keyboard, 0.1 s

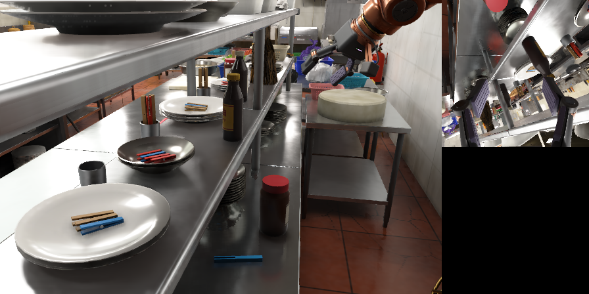R 226 155 869, -48 72 50, -87 -37 -32, 75. Camera 596, 0 36 93, 100 0 0

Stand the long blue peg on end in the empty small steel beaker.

> a9 f17 s1 k3 e1 j3 x5
